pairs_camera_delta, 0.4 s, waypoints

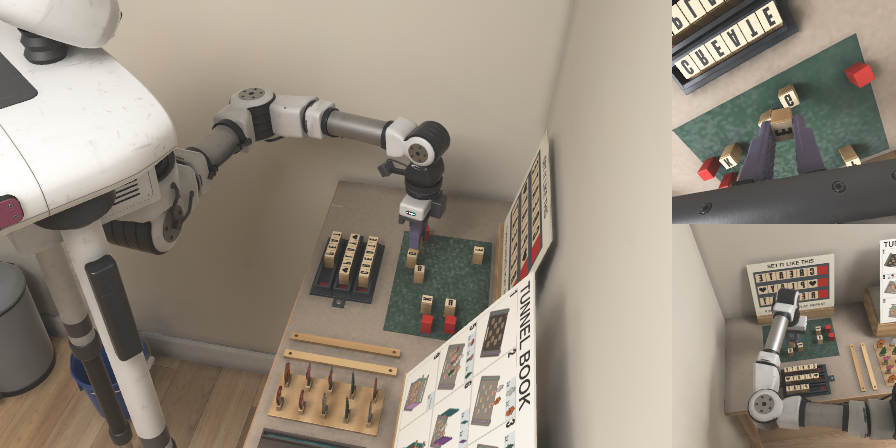R 161 29 1328, 0 76 65, 45 -58 68, 19. Base. Camera 966, 0 -76 -65

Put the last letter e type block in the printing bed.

position x=-110 y=+4 z=-8 rotation rx=-0.2 ry=+35.5 rz=+30.5 grip=-6 | base forward=+0 left=+0 turn_left=+0.0
